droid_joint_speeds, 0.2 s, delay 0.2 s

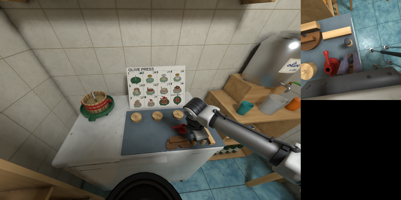R joints 112 108 -85 138 89 -90 120, 476 -280 79, -2 -34 -94, -100 4 1, 15. Torso joints 599. Base. Head -8 41. Camera 254 -12 549, 75 -11 -65, -14 -99 0

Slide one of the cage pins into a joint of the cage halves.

[-0.09, 0.11, 0.41, -0.14, 0.43, -0.26, -0.20, 1.00, -0.002, 0.000, 0.000, 0.00, 0.00, 0.00]
